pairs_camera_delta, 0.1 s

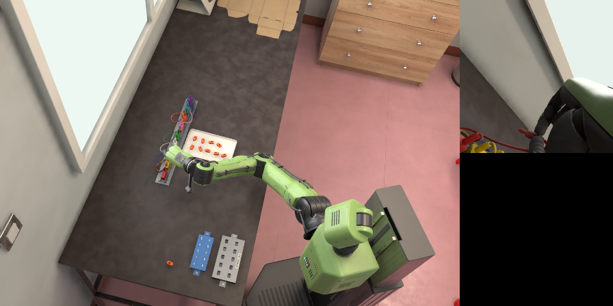R -231 11 1804, -22 -10 97, -79 -56 -23, 0, tips 18 38 105, 19 56 107, 7 45 62, -10 43 56. Base. Camera 1669, 7 -53 -84

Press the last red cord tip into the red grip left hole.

position x=+26 y=-11 z=+2 rotation rx=+8.5 ry=+0.4 rz=-1.9 thumb thumb_x=+2 thumb_y=+13 thumb_z=-7 index index_x=+3 index_y=-13 index_z=-9 middle middle_x=+0 middle_y=-1 middle_z=+1 ring ring_x=+0 ring_y=-1 ring_z=+1
